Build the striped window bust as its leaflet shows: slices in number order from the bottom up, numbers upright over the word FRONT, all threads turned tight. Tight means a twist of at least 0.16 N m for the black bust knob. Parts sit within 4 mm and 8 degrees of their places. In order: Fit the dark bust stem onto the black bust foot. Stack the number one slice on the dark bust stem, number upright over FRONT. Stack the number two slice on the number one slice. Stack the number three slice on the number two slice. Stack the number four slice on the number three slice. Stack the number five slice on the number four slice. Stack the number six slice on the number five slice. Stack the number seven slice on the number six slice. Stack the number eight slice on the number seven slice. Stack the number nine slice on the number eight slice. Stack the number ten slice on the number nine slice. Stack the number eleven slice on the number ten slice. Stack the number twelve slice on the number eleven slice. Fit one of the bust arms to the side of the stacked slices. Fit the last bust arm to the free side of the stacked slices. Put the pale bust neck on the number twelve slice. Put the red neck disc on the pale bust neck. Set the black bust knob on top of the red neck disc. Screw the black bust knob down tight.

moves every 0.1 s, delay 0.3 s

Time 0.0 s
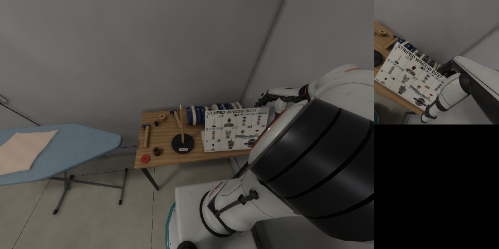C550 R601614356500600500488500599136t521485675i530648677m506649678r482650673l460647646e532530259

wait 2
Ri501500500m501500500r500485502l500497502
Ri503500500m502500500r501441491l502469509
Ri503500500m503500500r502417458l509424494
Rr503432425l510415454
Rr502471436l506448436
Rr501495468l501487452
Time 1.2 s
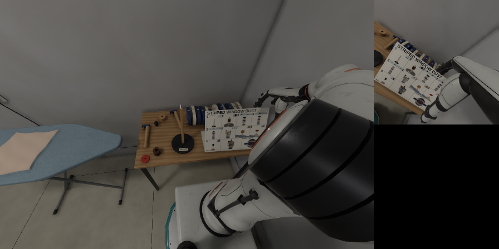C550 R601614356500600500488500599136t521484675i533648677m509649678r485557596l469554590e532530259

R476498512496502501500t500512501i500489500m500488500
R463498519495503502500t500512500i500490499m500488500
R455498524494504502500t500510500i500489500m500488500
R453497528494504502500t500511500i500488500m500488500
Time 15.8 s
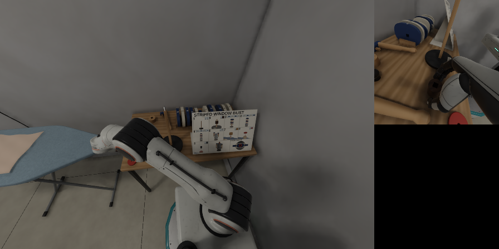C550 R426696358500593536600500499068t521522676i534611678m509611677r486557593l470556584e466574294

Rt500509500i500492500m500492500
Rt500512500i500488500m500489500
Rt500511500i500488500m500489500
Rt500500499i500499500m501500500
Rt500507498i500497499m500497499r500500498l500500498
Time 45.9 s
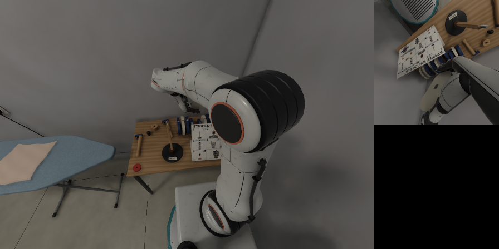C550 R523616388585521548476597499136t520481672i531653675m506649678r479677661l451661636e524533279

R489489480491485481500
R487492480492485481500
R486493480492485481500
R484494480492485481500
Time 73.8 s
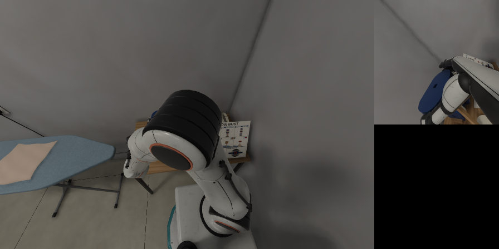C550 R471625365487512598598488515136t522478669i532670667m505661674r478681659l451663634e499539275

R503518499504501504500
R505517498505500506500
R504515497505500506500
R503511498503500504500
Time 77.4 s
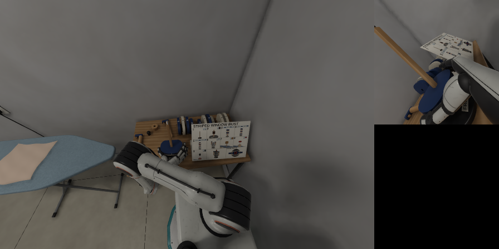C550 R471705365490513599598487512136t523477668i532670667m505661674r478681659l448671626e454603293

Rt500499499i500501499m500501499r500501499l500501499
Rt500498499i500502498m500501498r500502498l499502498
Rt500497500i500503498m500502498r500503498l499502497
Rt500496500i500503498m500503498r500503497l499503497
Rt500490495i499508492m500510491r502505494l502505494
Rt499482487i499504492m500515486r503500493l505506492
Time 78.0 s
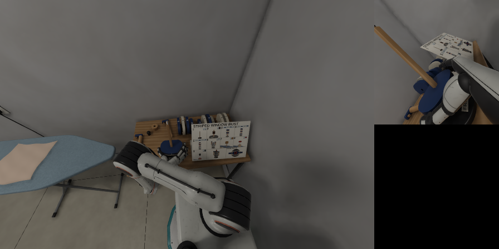C550 R471705365490514599598487512136t523476667i532670666m505662673r478682658l448672625e454603293

Ri499503494m500510489r503499495l506505494
Rt499493492i499499498m500504495r502493500l504503496
Rt499501498i499499500m501499499r501493502l502503496
Rt499503501r501494502
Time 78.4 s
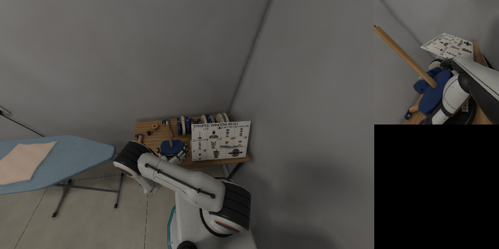C550 R471705365490514599598487512136t523462663i531677659m505672664r480686652l450677619e454603293

Ri500499501r500497501l501500500
Rl501498502
R502495497t500502501r500499501l502497504
R503488491t500502501l502497504
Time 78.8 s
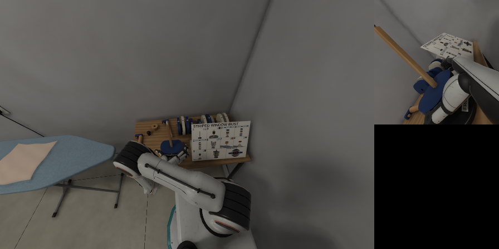C550 R471705365490514599598487512136t521455654i530676657m506675659r482678653l455680616e454603293

R503481484500502503500t500502501l501497504
R501475479502506507500l501497504
R498475477503512512500t500499502l501496504
R495478479504516516500l501497504
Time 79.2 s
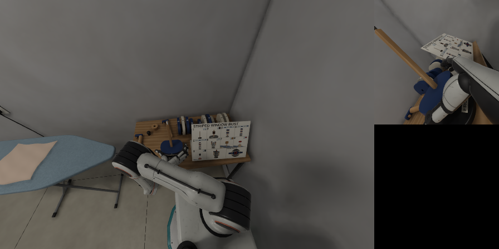C550 R472703363490514599598487512136t521457655i530675658m506675659r482676654l457677619e454600291

R491482482505517519500
R489485484505518520500
R487488485505518520500
R485491488505517520500
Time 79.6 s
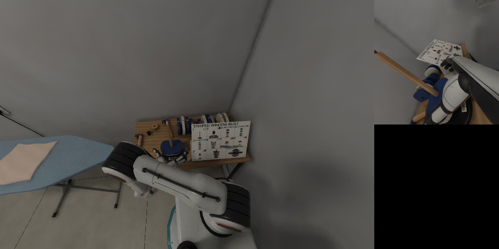C550 R472693354503509600600503496136t521457657i530675658m506675659r482676654l458672625e455589284

R483493490505516521500
R482495493505516521500
R480496496506516521500
R479496500506516521500
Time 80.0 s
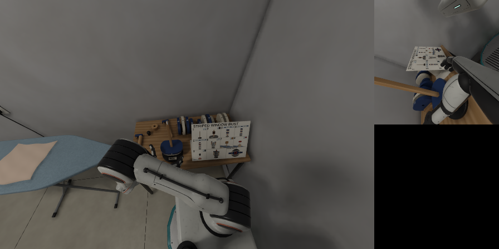C550 R467688347527506596590533472136t521457658i530675658m506675659r482676654l458672626e457582283

R478496503506516521500
R479496506506517520500
R480496510507516520500
R480495514508516520500
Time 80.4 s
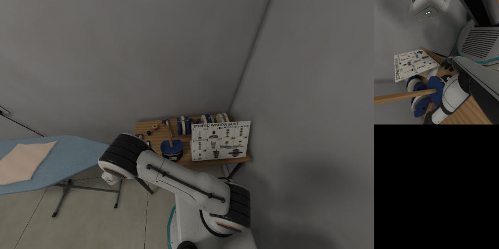C550 R459686344548509588567561458136t521457658i530675658m506675659r482676654l458672626e460579285

R482495518508517519500
R484495521508517519500
R487495524509517519500
R489494526509517518500
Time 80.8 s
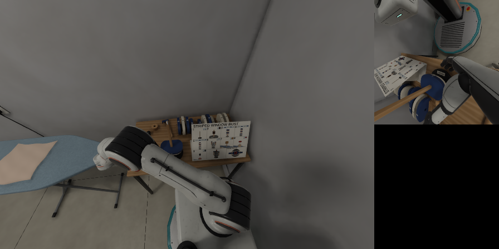C550 R451685347565516575534582453136t521457658i530675658m506675659r482676654l458672626e462577289

R492493530510517518500
R494493532510518518500
R498493534510518517500
R501494536510518517500
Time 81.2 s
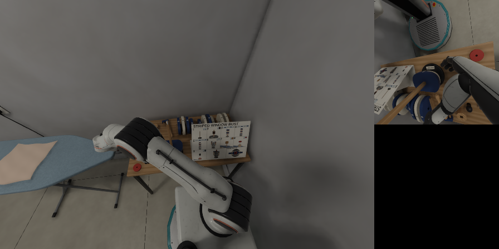C550 R445684356577526558498592461136t521457658i530675658m506675659r482676654l458672626e466575296

R504494536510518516500
R507493537511519516500
R510494536511519516500
R513494536511519516500
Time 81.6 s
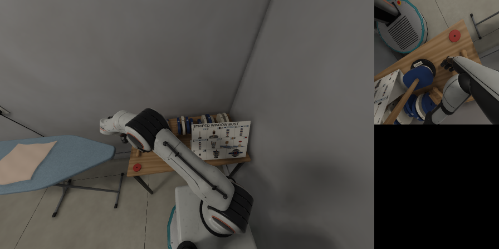C550 R444683369583539541467592480136t521457658i530675658m506675659r482676654l458672626e472573303

R516494536510519515500
R519495536510519515500
R521496534510519515500
R524496533510520515500
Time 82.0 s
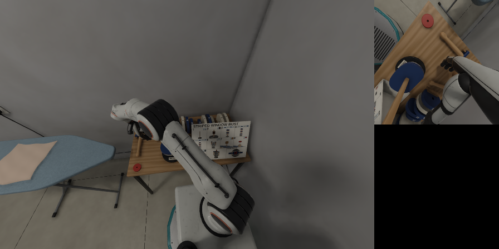C550 R447681383582552523445583508136t521457658i530675658m506675659r482676654l458672626e480569309

R526497531510521515500
R528498530510520514500
R530500527510520514500
R531501525509521514500
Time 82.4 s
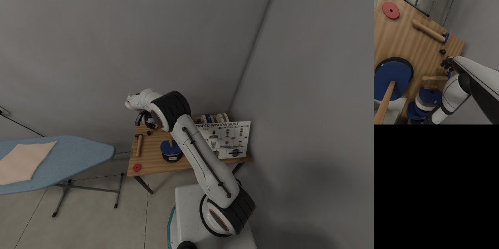C550 R455681397574567508436567538136t521457658i530675658m506675659r482676654l458672626e489565314

R532502523509522514500
R534503521508521514500
R535505518507521514500
R536506517507522514500
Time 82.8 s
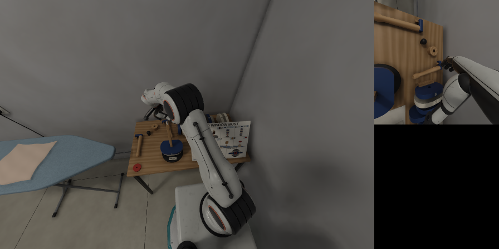C550 R466682408559580496441547566136t521457658i530675658m506675659r482676654l458672626e499561317

R534507514507520512500
R532507512506518511500
R525505509504514508500
R517504505503509505500
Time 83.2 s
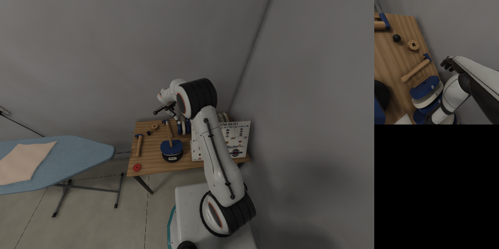C550 R479685416539592489459528587136t521457658i530675658m506675659r482676654l458672626e508557318

R508502502502505502500
R504500500
hold
R501499500
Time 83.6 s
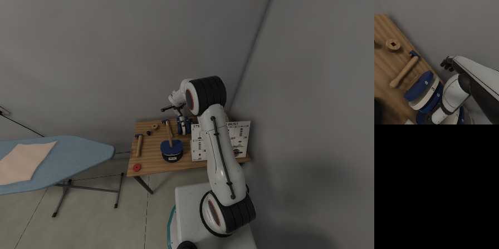C550 R489688421524596488477517596136t521457658i530675658m506675659r482676654l458672626e513556319

hold
hold
hold
hold
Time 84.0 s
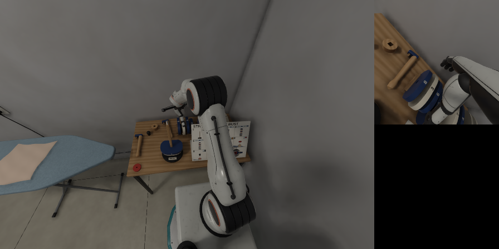C550 R490688421523597489478517596136t521457658i530675658m506675659r482676654l458672626e514556320

hold
R500499498
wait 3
R501508500500500501500
R502519500
